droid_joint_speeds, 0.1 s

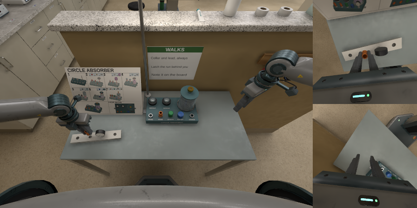R joints 75 71 -85 118 -99 84 18, 487 -411 209, 0 0 -100, -50 87 0, 41. L joints 71 69 -107 124 -117 66 -118, 412 375 72, 0 0 -100, 1 -100 0, 21. Torso joints 835. Base. Head 0 55. Camera 127 0 750, 57 0 -82, 0 -100 0

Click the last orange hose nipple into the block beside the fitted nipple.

[0.00, 0.00, 0.00, 0.00, 0.00, 0.00, 0.00, 0.68, 0.28, -0.20, 0.24, 0.10, 0.37, 0.39, 0.14, 0.90, 0.000, 0.000, 0.000, 0.00, 0.00, 0.00]
